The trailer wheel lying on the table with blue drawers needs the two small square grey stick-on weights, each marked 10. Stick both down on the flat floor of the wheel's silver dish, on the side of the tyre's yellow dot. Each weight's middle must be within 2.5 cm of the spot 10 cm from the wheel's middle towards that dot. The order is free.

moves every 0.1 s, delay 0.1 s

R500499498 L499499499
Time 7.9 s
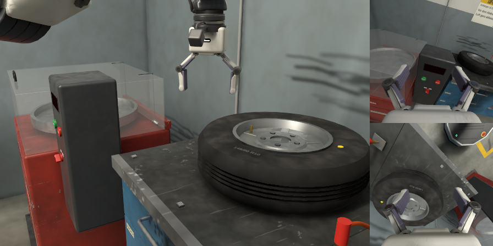C519 R512541425500600500404500527096e527458353 L337539524582507557557481420096e266466465

R500497498 L499497499
R499491499e499488503 L500491499e503491502
R499482499e499479503 L500482499e503483502
R500475498e498473502 L499474499e501476500
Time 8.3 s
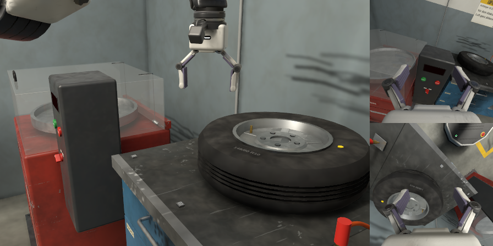C519 R512539425500600500404500527096e527457353 L337537524582507557557481420096e266465465

R500472498e498473501 L499472498e499475498
R500475498e498474502 L499474498e501476500
R500476498e499473503 L499476499e502477502
R499478499e499475503 L499478500e504478503
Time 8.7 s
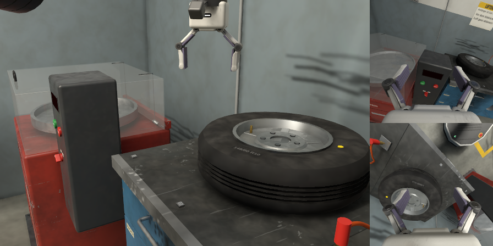C519 R512529425500600500404500527096e527447353 L337526524582507557557481420096e265456464

R499477499e499475503 L500478499e503478502
R499479498e499476503 L500479499e503479503
R500483498e500479504 L499483498e506481506
Re501486504 Le507489507
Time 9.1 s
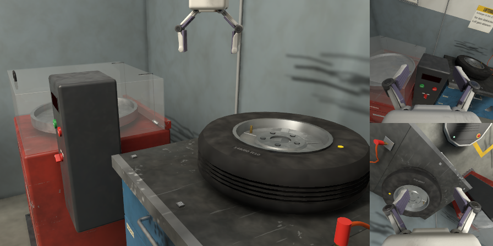C519 R512520425500600500404500527096e527438353 L337518524582507557557481420096e265447464

L500498499
hold
hold
hold
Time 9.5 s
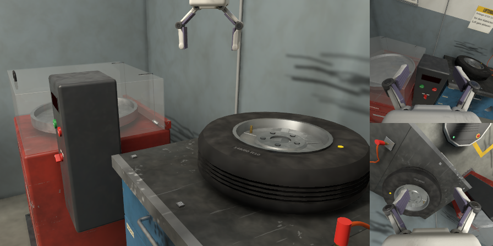C519 R512519425500600500404500527096e527436353 L337517524582507557557481420096e266444466

hold
R499505498500504501500
R498512498500508502495
R497519498499512503500
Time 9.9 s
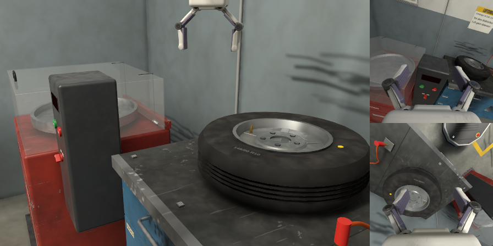C519 R512520425499600500405499530096e528436354 L337517524582507557557481420096e266444465

R496523498499515503489
R496525498499518504500 L499499499
R496525498500519504493
R496524498500519505500
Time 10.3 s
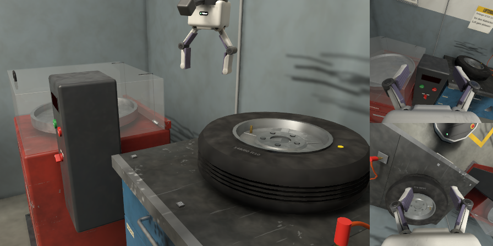C519 R510530425494600499414495550080e529439357 L337517524582507557557481420096e266444465

R497523497499519505493
R497522498499519505500
R496521498499519504494
R496521498500519504500
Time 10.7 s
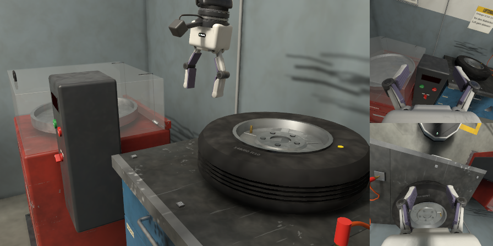C519 R509540425487599500431491572065e531444359 L337517524582507557557481420096e266444465

R496521498500519504494
R497520498499519504500
R497519498499519504494
R497519499500519505500
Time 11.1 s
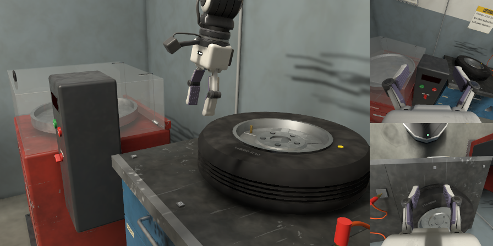C519 R508549425482598503454489588052e532448361 L337517524582507557557481420096e266444465

R496520499500519505494
R497519498500519505500
R497519498500519504494
R497519498500519504500
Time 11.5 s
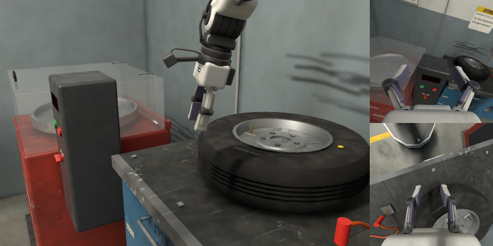C519 R507558425476597508480487597040e533452363 L337517524582507557557481420096e266444465

R497519498500519504500
R497519499500519505500
R497519499500519505500
R497519499500519504500
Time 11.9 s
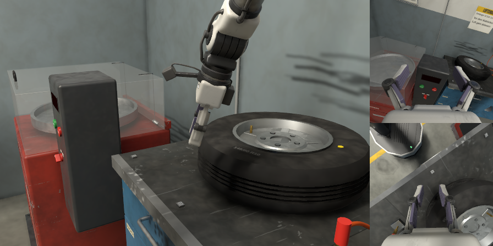C519 R505566425473595515508487599037e534455366 L337517524582507557557481420096e266444465

R497519499500519504500
R497520498501519505500
R497520498501519505500
R496520498501519505500
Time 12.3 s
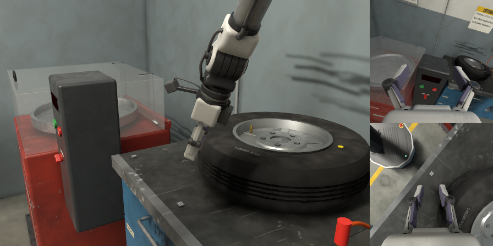C519 R504575425471593523535488593037e534457372 L337517524582507557557481420096e266444465

R496521499501519505500
R497522499501519505500
R497522499500519505500
R496523498500518506500
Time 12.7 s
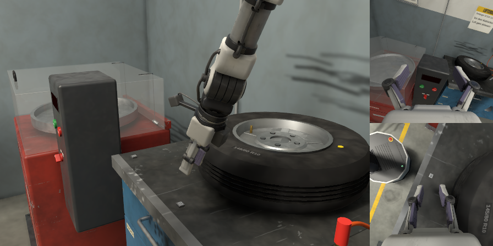C519 R503584425472591531559491580037e533461381 L337517524582507557557481420096e266444465

R496524499501518506500
R496524499501517507500
R497523499501516506500
R497519498500513505500
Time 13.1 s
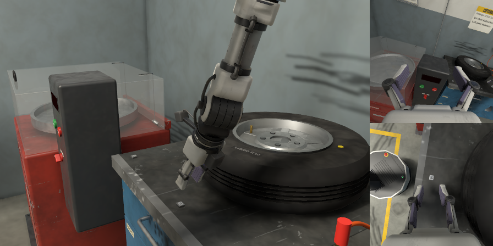C519 R502595425472588538578497563036e530469393 L337517524582507557557481420096e266444465

R498514498500509503500
R499507499500505502500
hold
R500500499
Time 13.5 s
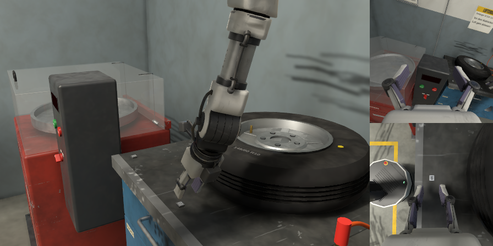C519 R501600424473587541585501553037e528475400 L337517524582507557557481420096e266444465

hold
hold
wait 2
R499498498
hold
